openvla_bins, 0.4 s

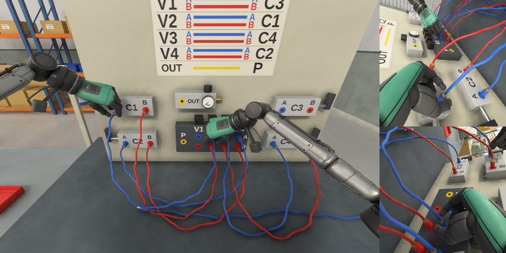R 92 61 622, 0 47 88, -100 0 0, 10, tips 15 29 124, 15 65 126, 6 43 73, -10 40 66, -21 40 59. L -271 -43 568, 0 47 88, -100 0 0, 10, tips 15 -29 124, 15 -65 126, 6 -43 73, -10 -40 66, -22 -40 59. Base. Head 0 22. Camera 505, 0 -89 -46

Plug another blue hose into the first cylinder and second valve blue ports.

128 126 127 128 128 128 9 128 131 128 128 123 128 128 129 129 128 128 128 128 127 129 129 127 128 128 130 129 7 128 124 128 128 133 128 128 128 128 128 128 128 128 128 128 128 128 128 128 128
